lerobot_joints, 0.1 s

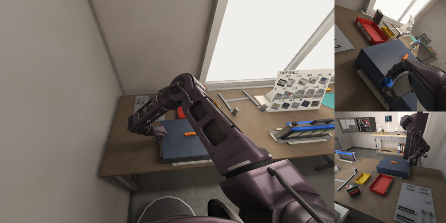R joints 93 -2 -135 84 91 -82 170, 458 -42 100, 0 0 -100, 10 -100 0, 18, tips 11 24 104, 20 55 105, 5 53 105, -8 35 48, -18 34 43. Torso joints 770. Base. Head -12 48. Camera 129 -18 670, 65 -14 -74, -21 -98 0
{"j1.pos": 93.2, "j2.pos": -2.5, "j3.pos": -135.4, "j4.pos": 84.5, "j5.pos": 91.5, "j6.pos": -81.6, "j7.pos": 169.9, "grip.pos": 22, "thumb_x.pos": 11.2, "thumb_y.pos": 23.8, "thumb_z.pos": 104.2, "index_x.pos": 19.7, "index_y.pos": 54.5, "index_z.pos": 105.0, "middle_x.pos": 4.8, "middle_y.pos": 53.5, "middle_z.pos": 105.4, "ring_x.pos": -8.2, "ring_y.pos": 35.0, "ring_z.pos": 47.7, "little_x.pos": -18.2, "little_y.pos": 33.9, "little_z.pos": 43.1, "t1.pos": 770.2, "forward.pos": 0.0, "left.pos": 0.0, "turn_left.pos": 0.0, "pan.pos": -12.1, "tilt.pos": 47.9}

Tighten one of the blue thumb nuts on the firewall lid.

{"j1.pos": 93.2, "j2.pos": -2.5, "j3.pos": -135.4, "j4.pos": 84.2, "j5.pos": 91.6, "j6.pos": -81.6, "j7.pos": 169.6, "grip.pos": 3, "thumb_x.pos": 15.2, "thumb_y.pos": 34.9, "thumb_z.pos": 101.2, "index_x.pos": 18.7, "index_y.pos": 49.6, "index_z.pos": 104.0, "middle_x.pos": 4.9, "middle_y.pos": 47.5, "middle_z.pos": 103.5, "ring_x.pos": -8.2, "ring_y.pos": 36.0, "ring_z.pos": 46.7, "little_x.pos": -18.2, "little_y.pos": 34.9, "little_z.pos": 43.1, "t1.pos": 770.3, "forward.pos": 0.0, "left.pos": 0.0, "turn_left.pos": 0.0, "pan.pos": -12.0, "tilt.pos": 48.0}
